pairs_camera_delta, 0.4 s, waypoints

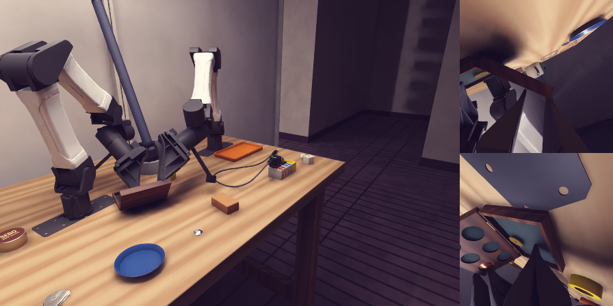R -273 106 812, 66 75 1, -31 26 91, 0. L -174 66 733, -63 55 -55, 42 -36 -83, 29. Camera 383, -2 -94 -33

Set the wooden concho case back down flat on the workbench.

R: position x=+0 y=+0 z=+0 rotation rx=-0.1 ry=+0.0 rz=+0.1 | L: position x=+8 y=+14 z=-7 rotation rx=+11.6 ry=-2.2 rz=+5.5 grip=-1
